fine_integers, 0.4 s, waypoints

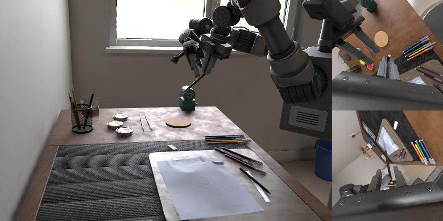R 458 225 249, -56 69 -46, -5 -58 -81, 33. L 405 235 257, 34 -10 -94, -92 16 -35, 7. Camera -126 1285 469, 53 -79 -31, -82 -57 4
45755,22457,24935,-20960,-2818,6794,3316,40546,23461,25737,-18667,22374,-4426,728

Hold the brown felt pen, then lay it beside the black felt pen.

45402,22819,24712,-20963,-2817,6794,3316,40571,23416,25780,-18688,22363,-4442,47
